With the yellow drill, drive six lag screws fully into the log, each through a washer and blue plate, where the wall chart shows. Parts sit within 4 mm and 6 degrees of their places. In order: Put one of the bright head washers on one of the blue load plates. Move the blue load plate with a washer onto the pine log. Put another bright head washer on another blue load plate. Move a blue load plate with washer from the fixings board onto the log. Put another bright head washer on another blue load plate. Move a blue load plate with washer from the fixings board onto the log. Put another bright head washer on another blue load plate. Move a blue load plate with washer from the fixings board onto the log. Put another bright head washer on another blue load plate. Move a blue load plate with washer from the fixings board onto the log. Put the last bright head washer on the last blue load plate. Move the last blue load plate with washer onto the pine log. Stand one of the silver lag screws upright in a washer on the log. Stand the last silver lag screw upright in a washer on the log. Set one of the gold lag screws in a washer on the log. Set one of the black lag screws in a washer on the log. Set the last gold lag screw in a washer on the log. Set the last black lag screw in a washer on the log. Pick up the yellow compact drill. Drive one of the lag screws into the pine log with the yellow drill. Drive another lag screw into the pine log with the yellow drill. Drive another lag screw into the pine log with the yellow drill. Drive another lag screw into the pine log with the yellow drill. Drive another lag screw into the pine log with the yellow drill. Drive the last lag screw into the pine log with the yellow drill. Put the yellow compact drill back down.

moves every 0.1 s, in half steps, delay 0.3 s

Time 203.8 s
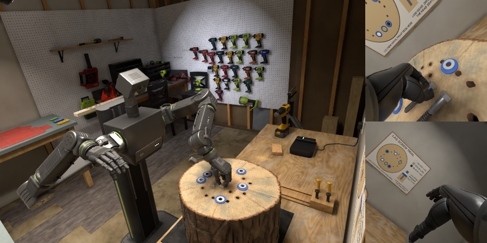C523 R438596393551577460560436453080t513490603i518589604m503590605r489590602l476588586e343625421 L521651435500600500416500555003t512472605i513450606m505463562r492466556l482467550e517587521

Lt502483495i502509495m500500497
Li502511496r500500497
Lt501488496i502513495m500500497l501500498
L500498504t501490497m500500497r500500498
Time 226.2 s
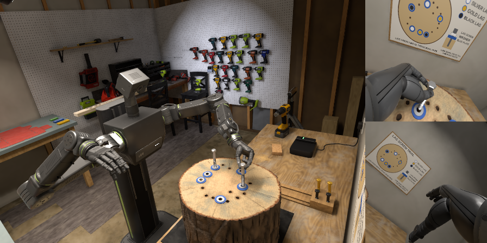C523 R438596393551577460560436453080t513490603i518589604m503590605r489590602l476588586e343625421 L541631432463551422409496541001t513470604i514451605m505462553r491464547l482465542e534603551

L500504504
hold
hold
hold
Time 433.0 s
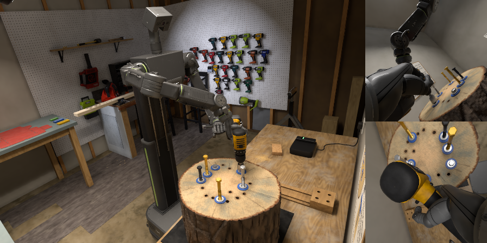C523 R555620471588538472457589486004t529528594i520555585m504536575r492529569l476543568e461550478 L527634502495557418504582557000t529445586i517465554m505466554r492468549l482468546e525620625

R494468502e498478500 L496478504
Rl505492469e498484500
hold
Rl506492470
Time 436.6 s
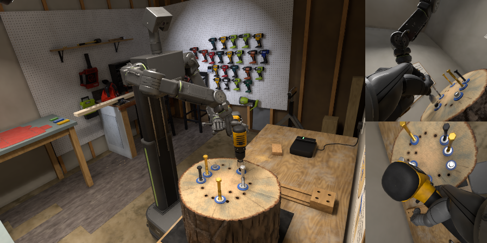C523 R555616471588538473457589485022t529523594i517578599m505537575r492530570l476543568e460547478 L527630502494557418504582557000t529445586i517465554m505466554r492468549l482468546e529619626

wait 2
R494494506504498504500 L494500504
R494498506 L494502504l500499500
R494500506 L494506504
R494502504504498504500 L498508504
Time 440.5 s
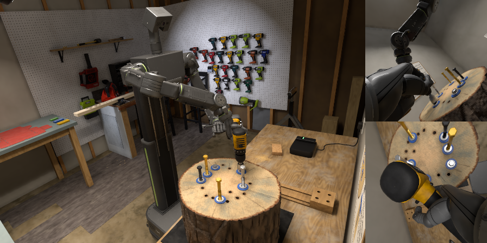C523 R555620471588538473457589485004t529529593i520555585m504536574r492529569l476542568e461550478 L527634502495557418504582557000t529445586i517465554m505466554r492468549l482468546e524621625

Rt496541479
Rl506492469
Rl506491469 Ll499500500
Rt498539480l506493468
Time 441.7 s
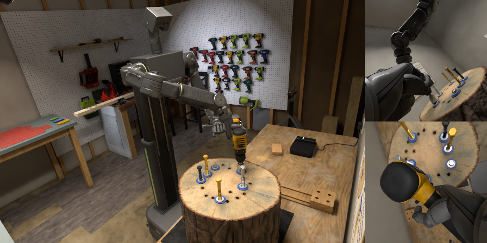C523 R555620471589538473457589485004t529529593i520555585m504536574r492529569l476542568e461550478 L527634502495557418504582557000t529445586i517465554m505466554r492468549l481469546e524621625

Rt498540479l506492470
R492494507l506493469
Rt497541479l506492469
Rt497539481l506492470 L498498504l500500501
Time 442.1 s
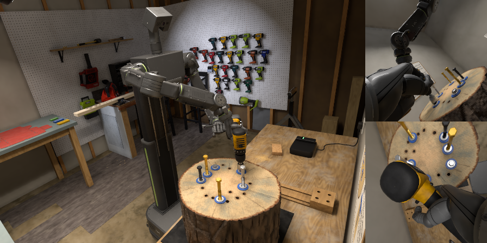C523 R555620471589538473457589485004t529529593i520555585m504536574r492529569l476542568e461550478 L527634502495557418504582557000t529445586i517465554m505466554r492468549l482468546e524621625

Rt496541480l507491470
Rt497541478r500507468l506493469 L498498504
R492494506t497539480l506492470
Rt498540479m500500468 L500500504l499500500
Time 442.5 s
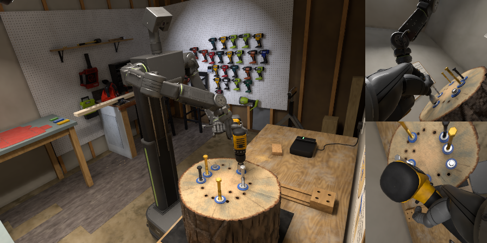C523 R555620472589538473457589485004t529528594i520555585m504536574r492529569l476542568e461550478 L527634502495557418504582557000t529445586i517465554m505466554r492468549l482468546e524621625

Rr500505470l506493469
Rt496541479r499505469l506492469
Rt497539481l506492470
Rl506491470
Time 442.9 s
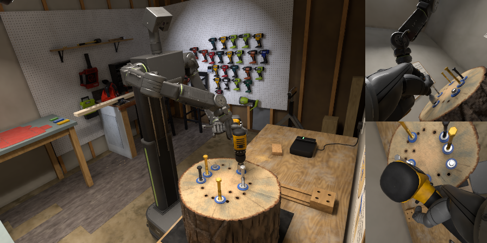C523 R555620472589538473457589485004t529529593i520555585m504536574r492529569l476542568e461550478 L526634502495557418504582557000t529445586i517465554m505466554r492468549l481468546e524621625

Rt498540479l505492469
Rt496541478m499500468l506492470
Rt497541478 Ll501500500
Rt497539481l505492469
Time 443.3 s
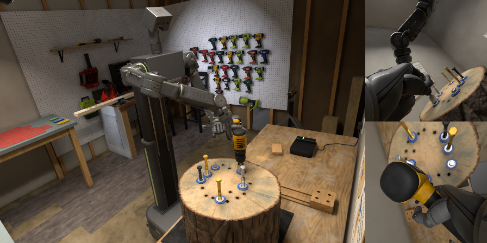C523 R555620471588538473457589485004t529528593i520555585m504536574r492529569l476542568e461550479 L527634502495557418504582557000t529445586i517465554m505466554r492468549l481468546e524621625

Rt497539480 Ll501500499
Rt498539481l506492470
Rt497541479l506491470
Rt497539481l505492469
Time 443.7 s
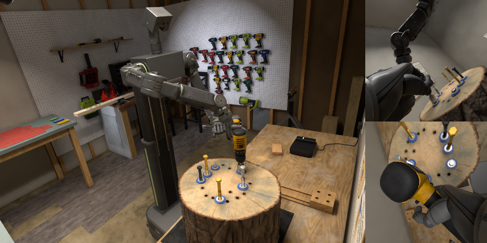C523 R555620471588538472457589485004t529529593i520555585m504536574r492529569l476542568e461550479 L527634502495557418504582557000t529445586i517465554m505466554r492468549l482468546e524621625

Rt496541479l505492470
Rt498539481l506492470 Ll499500500
Rt498540480l505492469
Rt498540479
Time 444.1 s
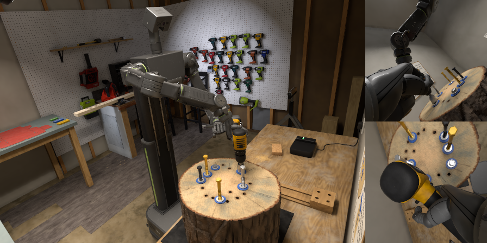C523 R555620471588538472457589485004t529528594i520555585m504536574r492529569l476542568e461550478 L527634502495557418504582557000t529445586i517465554m505466554r492468549l482468545e524621625

Rt496541478l505492470 Ll500500501
Rt497540481l506491470
Rt497539481l505492469
Rl505492470
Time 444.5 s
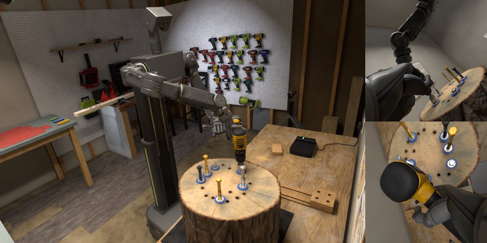C523 R555620471588538472457589485004t529529593i520555585m504536574r492529569l476542568e461550479 L527634502495557418504582557000t529445586i517465554m505466554r492468549l481468545e524621625

Rt497540479
R490490507t496541479l505492469 L498494502
R490484507t497539481 L498488502
R492476506t497539481l505492470 L498482504
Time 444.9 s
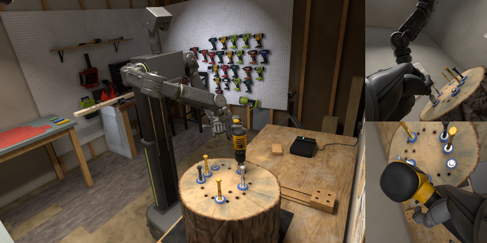C523 R555620471588538472457589485004t529528594i520555585m504536574r492529569l476542568e461550478 L527634502495557418504582557000t529445586i517465554m505466554r492468549l481469546e524621625

R492468506t497539480l506491470 L496476504
R494466504t497539481l505492469 L496476504l501500500
R494472504t497539480l506492470 L496482504
Rt496540479 L498490504
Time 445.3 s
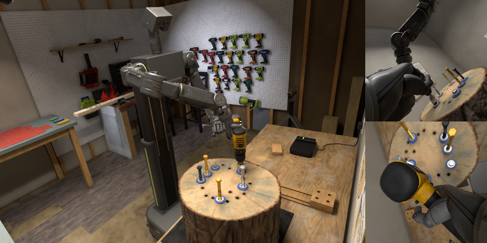C523 R555618471588538472457589485004t529528593i520555585m504536574r492529569l476542568e461549478 L527632502495557418504582557000t529445586i517465554m505466554r492468549l481468546e526620625

Rt497541479l505492469
Rt497539481
Rl506492470
R492490506t497541479l506490470
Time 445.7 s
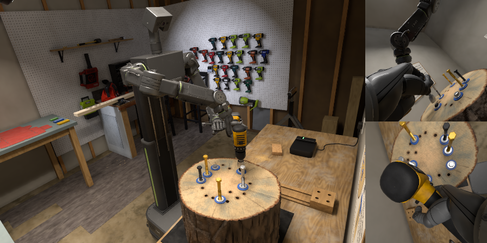C523 R555616471589538473457589485003t528529593i520555585m504536574r492529569l476542568e460548478 L526630502495557418504582557000t529445586i517465554m505466554r492468549l482468546e529619626

Rl505492469
Ri495482462m500501467r499506469l505492470
Ri497481483m500499470 Ll499500500
Ri498494502
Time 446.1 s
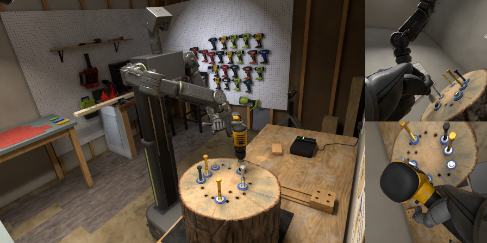C523 R555616471589537473458589485004t528528594i520555585m504536574r492529569l476542568e460548478 L526630502494557418504582557000t529445586i517465554m505466554r492468549l482468546e529619626

hold
Ri498494502
Ri498494502
Ri499494502m500496476
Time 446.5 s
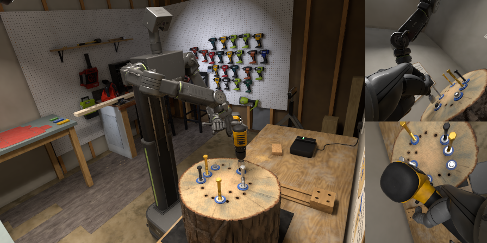C523 R555616471589537473458589484006t528529594i518558588m505536575r492529569l475542568e460548478 L526630502494557418504582557000t529445586i517465554m505466554r492468549l481469546e529619626

Ll501500500
hold
hold
Ri500497503
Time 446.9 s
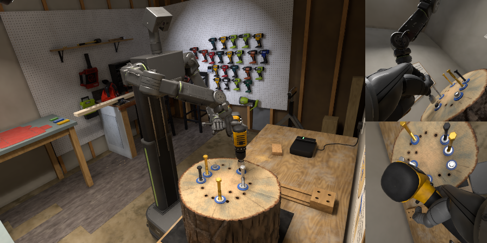C523 R555616471589537473458589484009t528527594i517562592m505536575r492529569l475542568e460548478 L526630502495557418504582557000t529445586i517465554m505466554r492468549l482468546e529619626

Ri501494502m500495482
Ri502494502
Ri502494502
Ri502494502m500495481
Ri501494502
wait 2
Ll500500499
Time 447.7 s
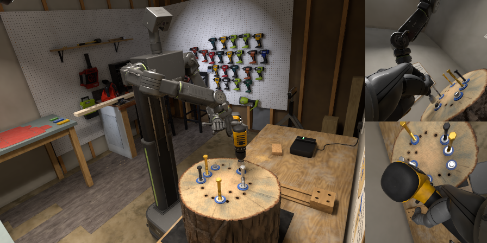C523 R555616471589537473458589484013t528526594i519568597m505536575r492529569l475542568e460548478 L526630502495557418504582557000t529445586i517465554m505466554r492468549l482468546e529619626

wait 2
Ri500511500
Ri499507501
Ri497501502 Ll500500501
Ri497495503m500495484
hold
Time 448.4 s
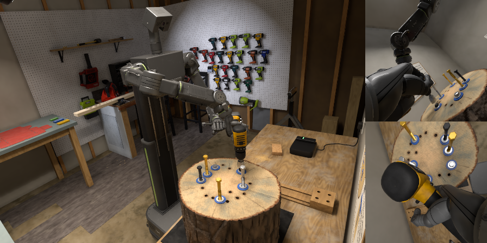C523 R555616471589537473458589484020t528524594i519577598m505537575r492529569l476543568e460548478 L527630502494557418504582557000t529445586i517465554m505466554r492468549l482468545e529619626

Ri500494503
Ri502494503
hold
hold
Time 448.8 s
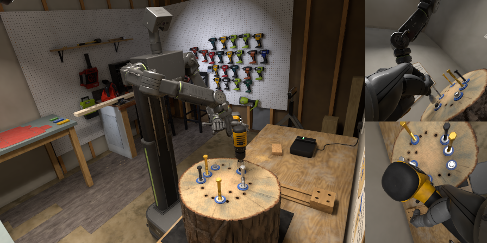C523 R555616471589537473458589484024t528521595i517579600m505537575r492529569l475542568e460548478 L526630502494557418504582557000t529445586i517465554m505466554r492468549l482468546e529619626

R492474506 L496482506
R492456506 L492464506
R492432506e490460497 L490440505
R490416505e490454497 L488422505
R480404507e480448495 L478410507
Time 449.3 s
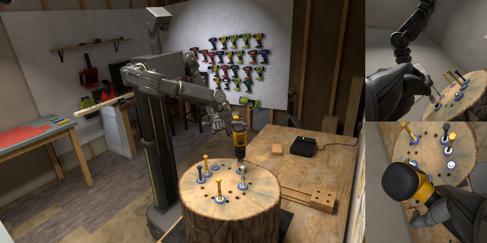C523 R555614471589537473458589484027t528519595i518581601m505537575r492529569l475543568e460547478 L526628502494557418504582557000t529445586i517465554m505466554r492468549l482468546e531618626

R465402508e463446490 L463408508
R439418508e445450485 L439426508
R415438509e429462480 L415446509
R397464508e419474479 L399470510
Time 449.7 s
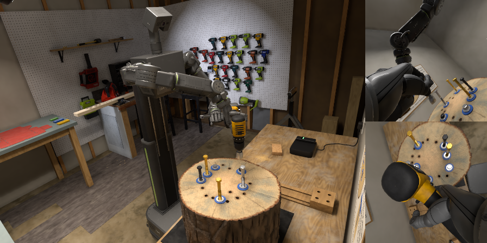C523 R553600472589538474457589484026t528520595i518581601m505537575r492529569l475542568e456538476 L524615503494557418504582557000t529445586i517465554m505466554r492468549l482468546e544610625

R389480507e409488478 L391484509
R389490507e409494482 L391492507
R393492509e409498486 L395496508
R405494510e420496493 L405498508
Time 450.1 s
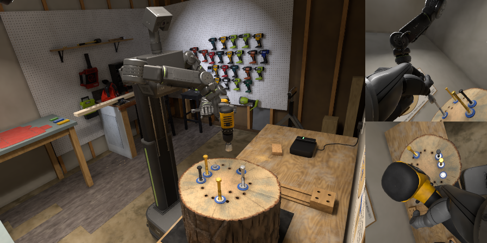C523 R538593472589538474458589484026t528520595i518581601m505537575r492529569l475542568e442533472 L509608503494557418504582557000t529445586i517465554m505466554r492468549l482468546e545610620

R419498511e430502496 L419500509
R439502508e452502499 L441504508
R459504508e470504500 L461508508
R478504507e490500501 L480506507
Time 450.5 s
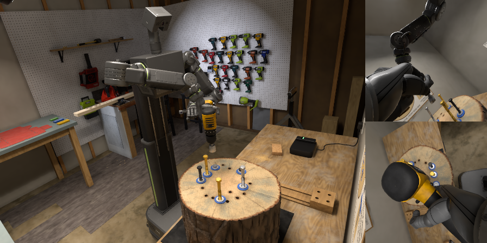C523 R522593473589537474458589484026t528520595i518581601m505537575r492529569l475542568e427533470 L493608503494557418504582557000t529445586i517465554m505466554r492468549l482468546e536615616

Re496502500
Re502498500
Re502498500
Re506494502 L498498506
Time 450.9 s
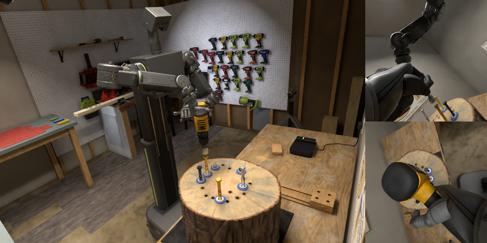C523 R517595473589537474458589484026t528520595i518581601m505537575r492529569l475542568e423534470 L488609504494557418504582557000t529445586i517465554m505466554r492468549l482468546e533617615

hold
hold
hold
hold
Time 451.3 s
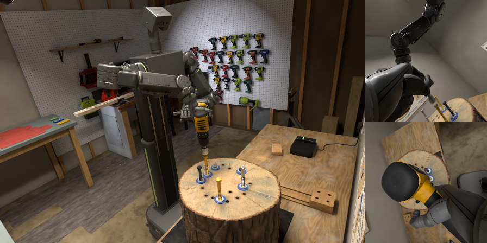C523 R517595473589538474458589484026t528520595i518581601m505537575r492529569l475542568e422535470 L488610504494557418504582557000t529445586i517465554m505466554r492468549l482468546e533617615

hold
hold
R500494508 L502500506
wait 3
L500498506
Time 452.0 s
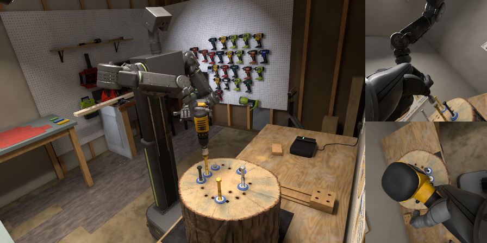C523 R517595473589538474458589484026t528520595i518581601m505537575r492529569l475542568e423535470 L488610504494557418504582557000t529445586i517465554m505466554r492468549l482468546e533617615

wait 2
R498494506504502506500 L502500506
R498498506 L504504506
R498502506 L504508504
R498504506504502504500e510500501 L504510504
R498504506e510500501 L504512504
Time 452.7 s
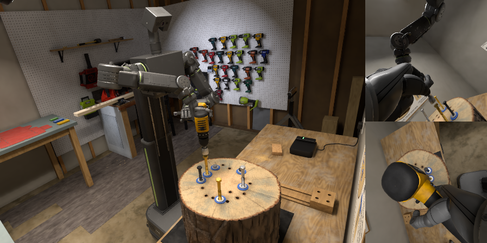C523 R518595473589538474457589484026t528520595i518581601m505537575r492529569l475542568e423535470 L488610504494557418504582557000t529445586i517465554m505466554r492468549l482468546e533617615

R496506506e508502500 L504512504
R496504506e506502500 L504510504
R496502506e506500500 L504508504
Re504498500
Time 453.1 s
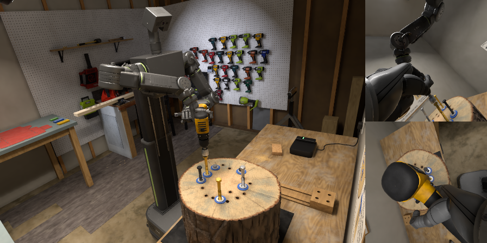C523 R518597473588538473457589485026t528520595i518581601m505537575r492529569l475542568e424536469 L489612504494557418504582557000t529445586i517465554m505466554r492468549l482468546e532618617

Re504498500 L502500506
Re504492502
hold
hold
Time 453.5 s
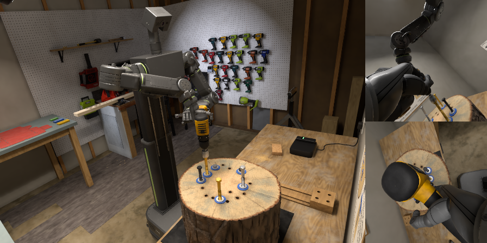C523 R518599472588538472457589485026t528520595i518581601m505537575r492529569l475542568e425536469 L490614504494557418504582557000t529445586i517465554m505466554r492468549l482468546e532618617

hold
hold
Rt499544485i499454477m500497476r500502479l506489477
R494492508t500543485i498452447m500498475r499505476l507487475
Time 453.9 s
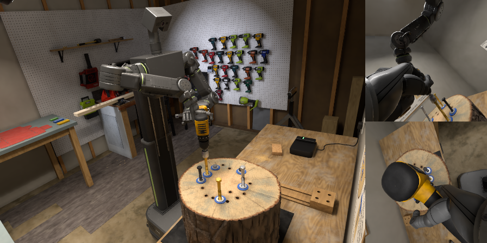C523 R518599472588538472457589485026t528520595i518581601m505537575r492529569l475542568e425536469 L490614504494557418504582557000t529445586i517465554m505466554r492468549l482468546e532618617

R493494510t499547481i499465443m500498473r499506475l506489471
Rt496552478i498481456m499500472r499507474l506490470
R493494510t495553477m499501470r499507473
R493494512t495551477m499502469r499507472l506492468
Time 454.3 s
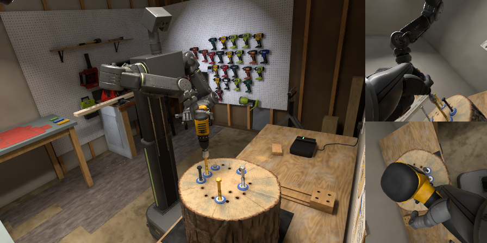C523 R518599472588538472457589485016t531517595i519555585m505537575r492530570l476542568e425536469 L490614504494557418504582557000t529445586i517465554m505466554r492468549l482468546e532618617

Rt497546480i497482459m499501468
R493496510t498546478r499507471l506493469
R493500510t498544479m499501467r499507470l507491469 L502502504
R494506508l506493468 L502506504
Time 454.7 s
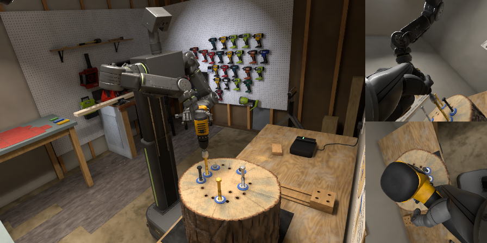C523 R518599473588538472457589486008t528524594i519555585m504536575r492529570l476542568e425536469 L490614504495557418504582557000t529445586i517465554m505466554r492468549l482468546e531618618

R494510508t497541480i496483459r499507469l506493469 L500506504
R494510506t496543478r500505470 L500504504
R492510506r500505469 L500502506
R492516504i495483459 L500502504
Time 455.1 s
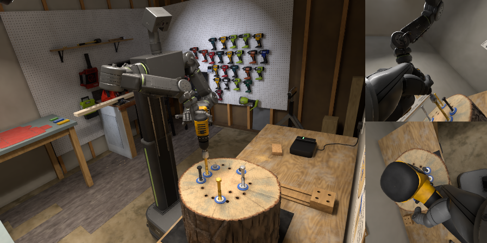C523 R518600473588538471457589486005t529527594i519555585m504536574r492529569l476542568e425537469 L490615504495557418504582557000t529445586i517465554m505466554r492468549l482468546e531618618

R492522498t498542478
R492524496t498542478r499505469l507491469 L500502498
R492526494l506493468e494510498 L500504496
R493526492t497543478l506493469e492510498 L500504494
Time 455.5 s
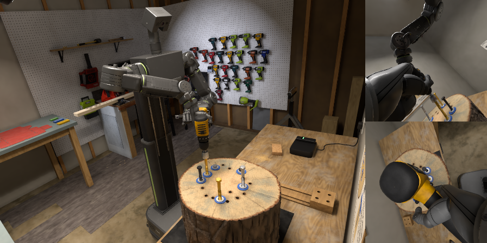C523 R518601473588538471457589484005t528528594i520554585m504536574r492529569l476542568e425537469 L490615505495557418504582557000t529445586i517465554m505466554r492468549l482468546e530618618

R491526489t497542479e494512498 L500506494e508496498
R491526489e492512500 L498506494e508498498
R491524489510498499500t497543479r499507469e490512499 L500506494e506498498
R491524489t499542479e488508499 L500506494
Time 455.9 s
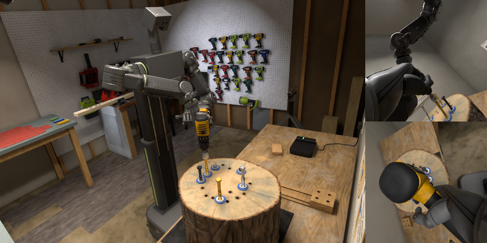C523 R518603474587539471455588483004t527527594i520554585m504535574r492529569l475542568e427538469 L490616505495557418504582557000t529445586i517465554m505466554r492468549l482468546e530618619

R489522491t499541479m500502467l507491470e488508499 L500506494
R489524491t498541480i495484459l506493469e488510499 L500508494
R491520491t498541479l506493470e484512497 L502508494l499500500
R488518493t498543478l506492470e488512499 L502508496
